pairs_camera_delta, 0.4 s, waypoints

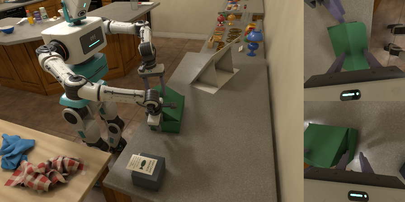R 40 120 1024, 16 50 85, -19 86 -47, 41. L 29 -40 1106, 22 81 54, -94 3 33, 74. Base. Camera 781, -7 -81 -59

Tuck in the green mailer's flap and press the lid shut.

R: position x=+0 y=+11 z=+6 rotation rx=-1.5 ry=-0.1 rz=+0.6 grip=-1 | L: position x=+14 y=+17 z=+2 rotation rx=-2.1 ry=+3.7 rz=-6.5 grip=-1 | base forward=+0 left=+0 turn_left=+0.0
